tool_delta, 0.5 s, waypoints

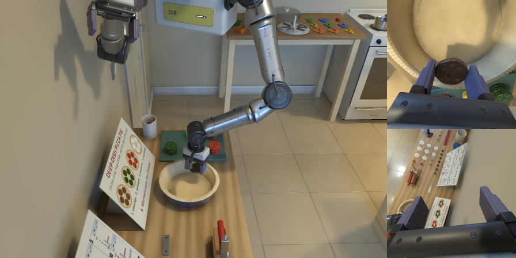R -199 317 828, 4 70 -71, -85 -35 -40, 94. L 20 954 1020, 0 100 0, -88 0 47, 55. Base. Camera 1044, 1 60 80, 100 -1 0

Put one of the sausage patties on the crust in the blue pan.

R500500500 L498498554500500500499 B500500500
